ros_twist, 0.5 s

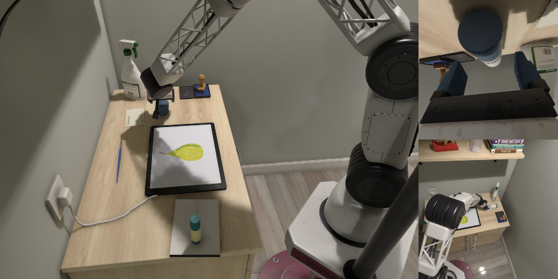R 849 70 70, 47 -47 -75, 71 70 0, 80. Camera 29 765 712, 49 -60 -64, -78 -63 0

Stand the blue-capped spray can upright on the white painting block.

twist: {linear: {x: 0.016, y: -0.014, z: -0.064}, angular: {x: 0.00, y: 0.00, z: 0.00}}
gripper: {position: 0.058}
